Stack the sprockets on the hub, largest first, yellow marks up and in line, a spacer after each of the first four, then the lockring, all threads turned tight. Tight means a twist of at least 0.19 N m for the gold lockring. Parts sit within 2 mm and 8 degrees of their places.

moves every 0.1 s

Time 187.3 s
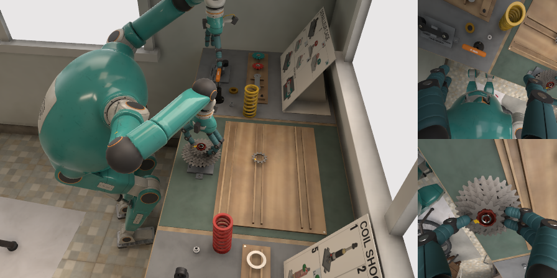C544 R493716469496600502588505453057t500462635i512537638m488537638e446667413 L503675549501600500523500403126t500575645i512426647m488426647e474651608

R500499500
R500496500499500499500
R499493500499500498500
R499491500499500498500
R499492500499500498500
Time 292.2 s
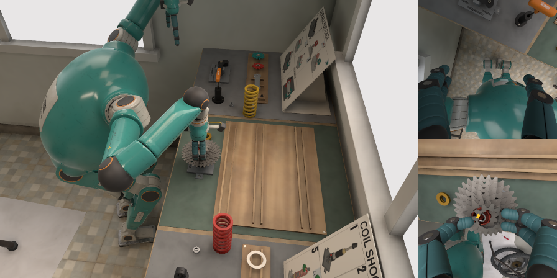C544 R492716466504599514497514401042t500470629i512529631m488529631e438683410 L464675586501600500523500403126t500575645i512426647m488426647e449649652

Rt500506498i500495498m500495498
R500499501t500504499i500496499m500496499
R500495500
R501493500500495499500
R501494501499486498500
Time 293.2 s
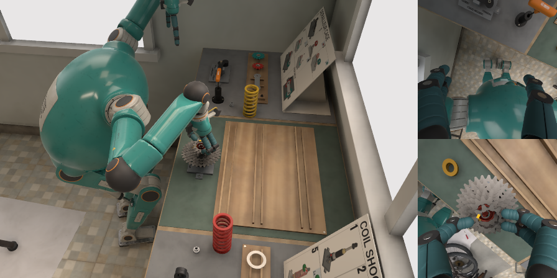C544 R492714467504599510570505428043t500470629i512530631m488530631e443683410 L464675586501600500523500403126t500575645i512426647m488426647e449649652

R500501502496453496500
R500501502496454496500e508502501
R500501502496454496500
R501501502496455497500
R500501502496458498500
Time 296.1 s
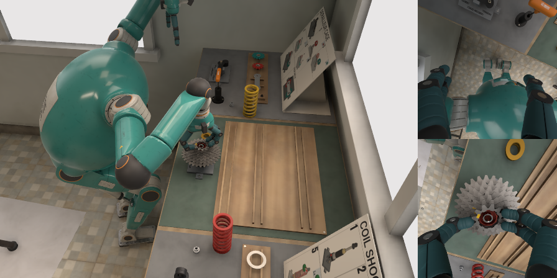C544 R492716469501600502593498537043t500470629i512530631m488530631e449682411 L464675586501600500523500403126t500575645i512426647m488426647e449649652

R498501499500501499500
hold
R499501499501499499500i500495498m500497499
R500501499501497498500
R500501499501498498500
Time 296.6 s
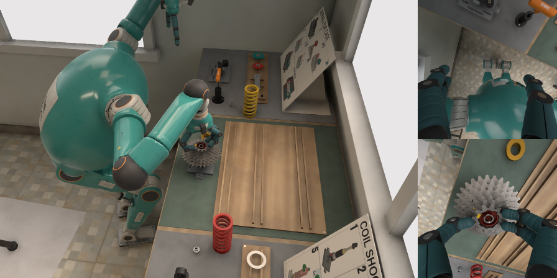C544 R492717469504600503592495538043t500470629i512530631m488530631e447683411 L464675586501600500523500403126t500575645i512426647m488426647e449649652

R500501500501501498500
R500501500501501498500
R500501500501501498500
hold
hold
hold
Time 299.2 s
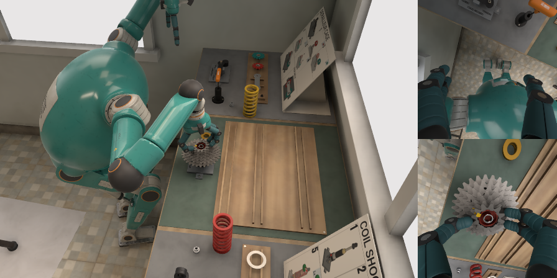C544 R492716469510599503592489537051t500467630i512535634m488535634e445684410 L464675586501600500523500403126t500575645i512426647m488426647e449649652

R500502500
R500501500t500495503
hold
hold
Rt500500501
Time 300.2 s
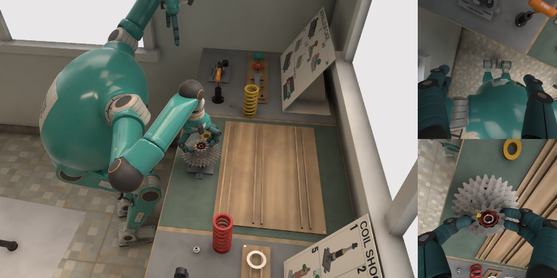C544 R492716469510599503592489537053t500465632i512535634m488535634e444684410 L464675586501600500523500403126t500575645i512426647m488426647e449649652

R501493500498497505500t500501500i500498500m500498500
R501493500497485507500t500503500i500498500m500498500
R501495501497475507500t500504499i500498499m500498499
R501498501498481504500t500504497i500495497m500497497
R500501500499493502500t500501498i500493498m500498498
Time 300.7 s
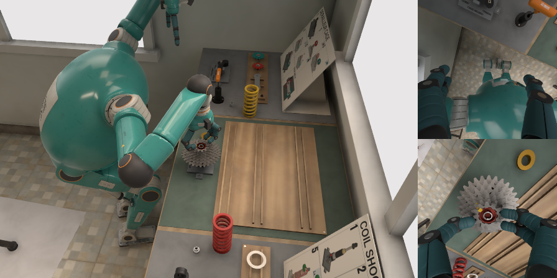C544 R492714469500600500580500560039t500472630i512528631m488529631e451681412 L464675586501600500523500403126t500575645i512426647m488426647e449649652

Rt500503499i500497499m500496499
R500502500t500502499i500499499m500498499
R500503500t500505498i500497498m500496498
R500504500t500499500i500499500m500499500
R500503500t500501500i500497500m500497500
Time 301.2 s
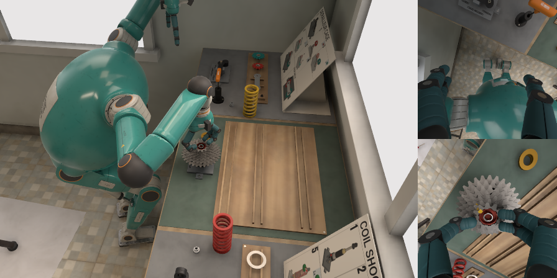C544 R492715469500600500580500560033t500475628i512524630m488525630e451681412 L464675586501600500523500403126t500575645i512426647m488426647e449649652

R500503500t500500501i500500501m500499501
Rt500502500i500498500m500498500
Rt500501500i500501500m500500501
R500498500
R500495500t500500501
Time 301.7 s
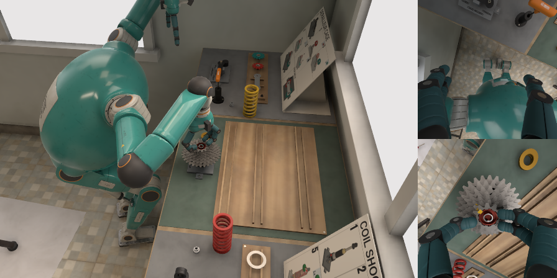C544 R492716469500600500580500560031t500475629i512523630m488524631e451681412 L464675586501600500523500403126t500575645i512426647m488426647e449649652

R500493500
R500494500
R500496500
hold
hold
hold
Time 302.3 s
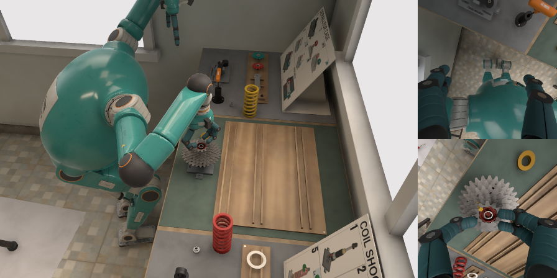C544 R492713469500600500580500560032t500475630i512524630m488524631e451681412 L464675586501600500523500403126t500575645i512426647m488426647e449649652

R501500509t500493500i500507501m500507500
R503499519500499500500
R505501534500498500500i500506500
R506506545500498500500
R507516549500498500500
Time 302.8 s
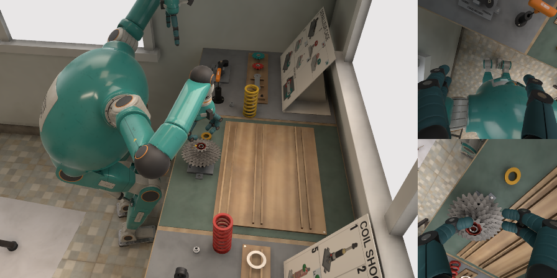C544 R494714482500600499579500562045t500468630i512531631m488531631e464676417 L464675586501600500523500403126t500575645i512426647m488426647e449649652

R506526546501498500500
R505533539501497500500
R504535530e527499519
R502529519e516500512
R501519510501499499500
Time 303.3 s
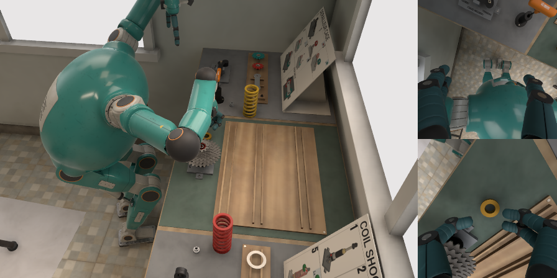C544 R496730501499600499576501564046t500468630i512531631m488531631e482674429 L464675586501600500523500403126t500575645i512426647m488426647e449649652

R500511503
R500506500
R500503500
hold
hold
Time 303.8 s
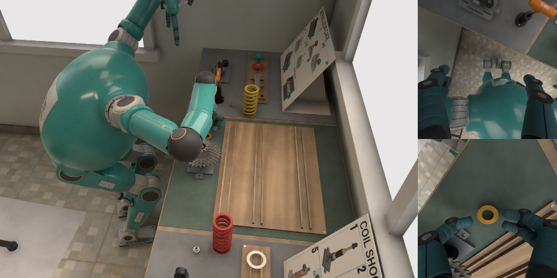C544 R496733502500600500576500565046t500468630i512531631m488531631e483675429 L464675586501600500523500403126t500575645i512426647m488426647e449649652

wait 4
R500503500
R500505500499500500500
R500508500
R500509500
R500507500
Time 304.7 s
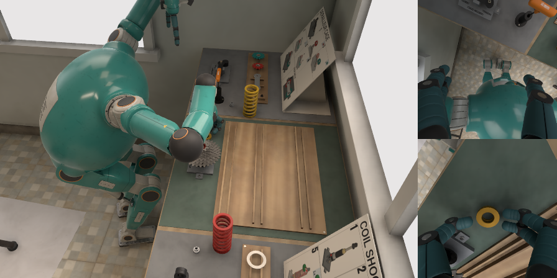C544 R496736502500600499576501565046t500468630i512531631m488531631e483675429 L464675586501600500523500403126t500575645i512426647m488426647e449649652

R500504500
hold
R500501500
hold
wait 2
Rt500503500i500495500m500496500
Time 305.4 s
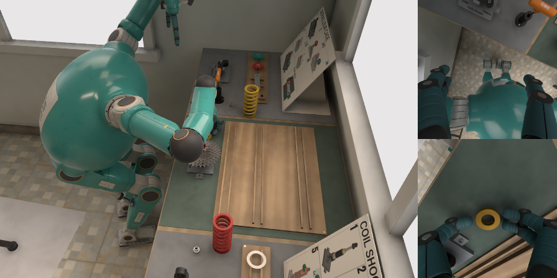C544 R496737502500600499576500565046t500468630i512531631m488531631e484676429 L464675586501600500523500403126t500575645i512426647m488426647e449649652

hold
Rt500507500i500495500m500494500
Ri500495500m500494500
Ri500495500m500494500
Rt500498500i500499500m500499500
Rt500502498i500497499m500497498
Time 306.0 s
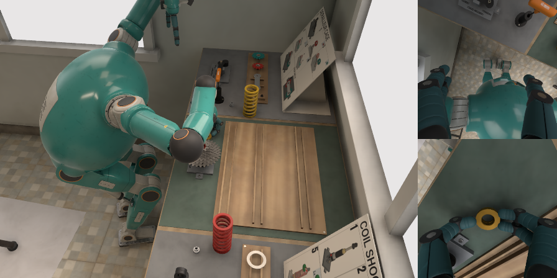C544 R496737502500600499576500565034t500474630i512525631m488524632e484676429 L464675586501600500523500403126t500575645i512426647m488426647e449649652

Rt500508496i500494497m500494496
Rt500511495i500492496m500491496
hold
R500496500t500512496i500491497m500490497
R500490499
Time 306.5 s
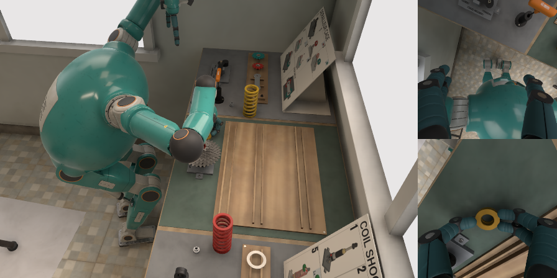C544 R496737502500600499576500565032t500474629i512524630m488523630e484676429 L464675586501600500523500403126t500575645i512426647m488426647e449649652

R500479495t500512495i500490497
R499468488i500490496
R498462480
R496461472
R496466465
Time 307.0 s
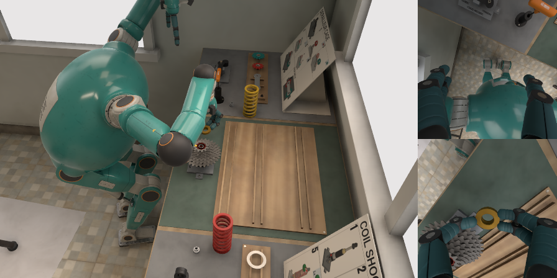C544 R495720494501600500576500565032t500475630i512524631m488523631e474674423 L464675586501600500523500403126t500575645i512426647m488426647e449649652

R495473458
R494483456
R494492459500500501500
R496498468
R498501479
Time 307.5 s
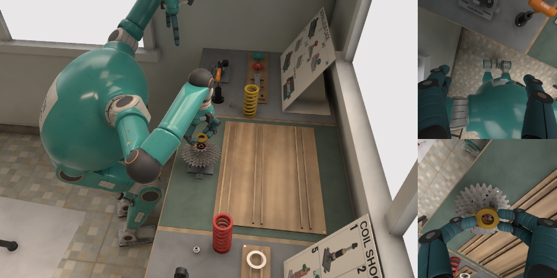C544 R493712474500600501576500565032t500475630i512524631m488523631e455679413 L464675586501600500523500403126t500575645i512426647m488426647e449649652

R499502489
R499501494
hold
R500500499
hold
hold
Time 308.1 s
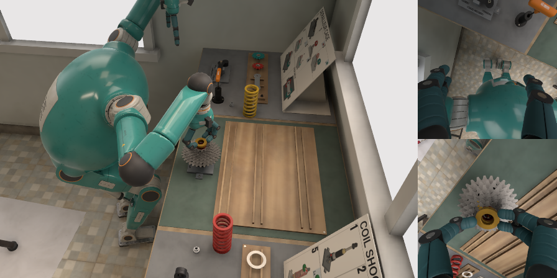C544 R492712469500600500576500565032t500475630i512524631m488523631e452680412 L464675586501600500523500403126t500575645i512426647m488426647e449649652

hold
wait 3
R500502500498500502500
R500503500497500503500
R501504500497500502500
R501504500
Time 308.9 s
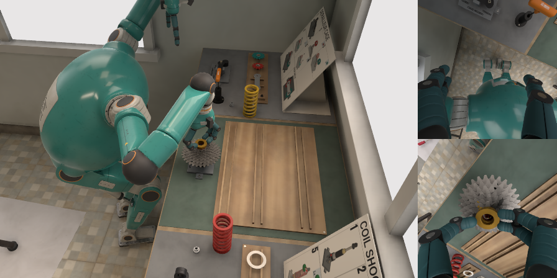C544 R492714469497600496576505565032t500475630i512524631m488523631e454679413 L464675586501600500523500403126t500575645i512426647m488426647e449649652

R500502500
R500500500500504500500
R500501500500522499500e500503499
R500501500499542498500
R500501500499552497500
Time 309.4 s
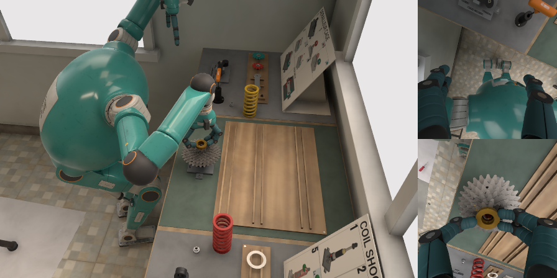C544 R492714469496600496592505538032t500475629i512524631m488524631e454680413 L464675586501600500523500403126t500575645i512426647m488426647e449649652

R500501500499555497500
R500500500499555497500
R500500500498554497500
R501501500498554498500e500501499
R501501500499555498500
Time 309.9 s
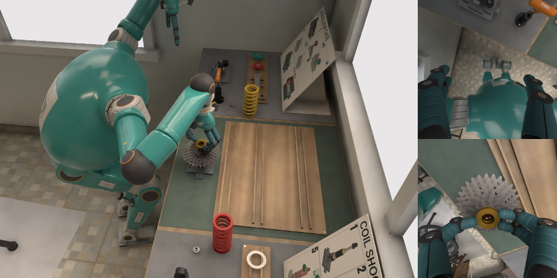C544 R492714469497600498575501434032t500475629i512524631m488524632e453679413 L464675586501600500523500403126t500575645i512426647m488426647e449649652

R501501499499555497500
R501501499498554497500
R501501499498554498500
R500501499499554498500e499501500
R500502499499554498500
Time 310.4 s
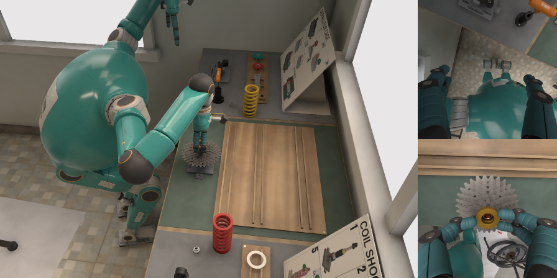C544 R492714469498600499485499401032t500475629i512524631m488524631e452678413 L464675586501600500523500403126t500575645i512426647m488426647e449649652

R500502499498555499500
R500501499498555499500
R500502499499554499500
R500502499499554499500t500511496i500489495m500489495e498499500
R500501499499554499500
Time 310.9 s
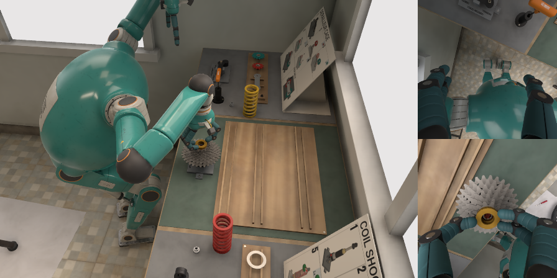C544 R492714469499600499408499461032t500475629i512524631m488524631e451677413 L464675586501600500523500403126t500575645i512426647m488426647e449649652

R499502499499554499500
R499502499499555499500e497500499
R499502499499554500500
R499502499500554500500
R499502499500554499500
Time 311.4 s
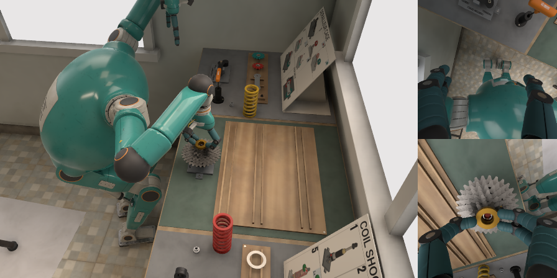C544 R492714469500600500418500557032t500475630i512524631m488523631e449677413 L464675586501600500523500403126t500575645i512426647m488426647e449649652

R499502499500554499500e497499500
R499502499500554500500
R499502499500554500500
R499502499500554500500
R499502500500551500500e498499500
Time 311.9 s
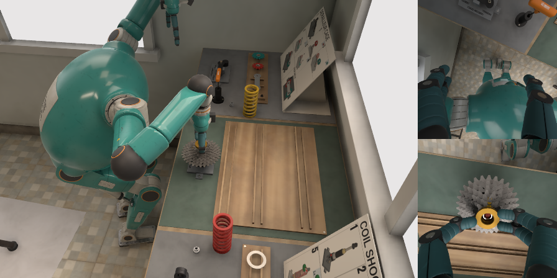C544 R492714469500600500504500600032t500475630i512524631m488523631e447675413 L464675586501600500523500403126t500575645i512426647m488426647e449649652

R499502500500532500500
R499502500500512500500
hold
hold
R499502500500498501500t500509497i500492497m500492497
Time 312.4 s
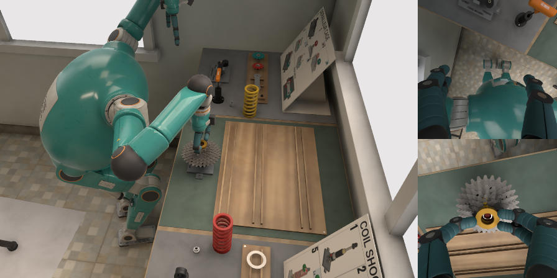C544 R492714469500600500523500597032t500475630i512524631m488523631e447675413 L464675586501600500523500403126t500575645i512426647m488426647e449649652

R499502500500493501500t500503499i500497499m500497499
R499502500500474500500t500499500i500501500m500501500
R499502500501453500500t500498500i500502500m500502500
R499501500501443501500t500496500i500504500m500504500
R500501500500441500500t500495500i500505500m500505500e504506499
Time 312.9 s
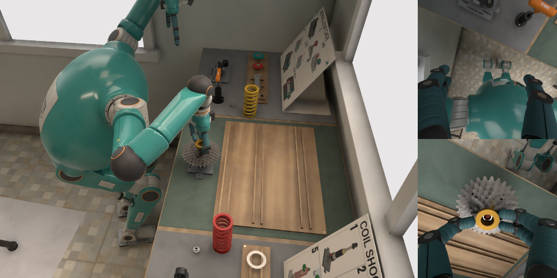C544 R492714469500600500456500590037t500472630i512526631m488526631e447675413 L464675586501600500523500403126t500575645i512426647m488426647e449649652

R500500500500441500500
R500500500500441500500t500499500
R500500500500442500500
R500500500500442500500
R500500500500442501500e504503500
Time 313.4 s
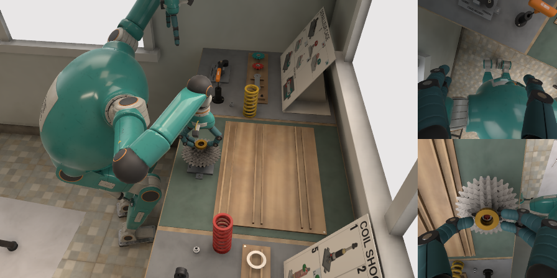C544 R492714469500600500400500503042t500470630i512529631m488529631e448677412 L464675586501600500523500403126t500575645i512426647m488426647e449649652

R500500500500441501500
R501500500501442500500
R500500500501442500500
R500499500500442500500e503503500
R500500500500442500500
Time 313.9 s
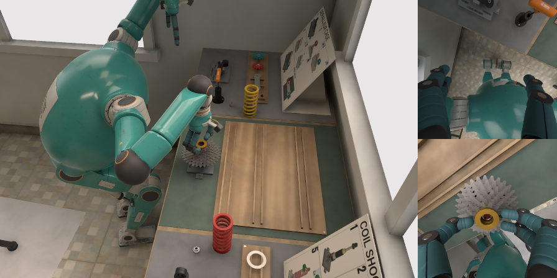C544 R492714469500600500450500413042t500470630i512529631m488529631e449678412 L464675586501600500523500403126t500575645i512426647m488426647e449649652

R500500500500442500500
R500500500500442500500e503504500
R500500500500442501500
R500500500500441501500
R500500500500442500500
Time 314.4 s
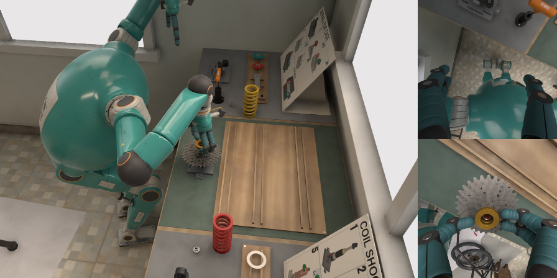C544 R492714469500600500554500416042t500470630i512529631m488529631e451680412 L464675586501600500523500403126t500575645i512426647m488426647e449649652

R500500500500442500500
R500500500500442501500e502504498
R500500500501442501500
R500500500501442500500
R500500500500442500500
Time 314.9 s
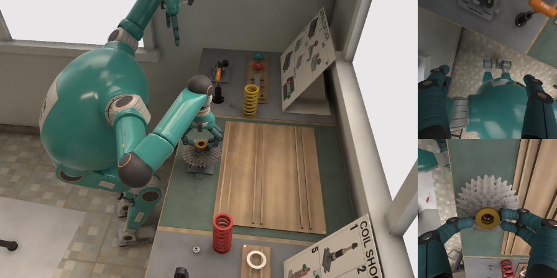C544 R492714469500600500600500508042t500470630i512529631m488529631e451681412 L464675586501600500523500403126t500575645i512426647m488426647e449649652

R500500500500442500500
R500500500500446501500e503503500
R500500500500466501500
hold
R500500500500498500500
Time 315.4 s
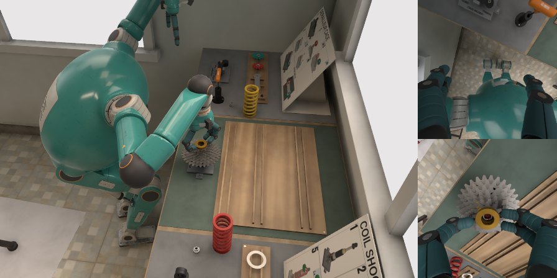C544 R492714469500600500576500565042t500470630i512529631m488529631e452681412 L464675586501600500523500403126t500575645i512426647m488426647e449649652

hold
hold
R500500500500502500500t500506500i500496500m500495499
Ri500495500m500494499
R500500500500503500500t500505500i500495500
R500500500500507500500t500498500i500495500m500495500
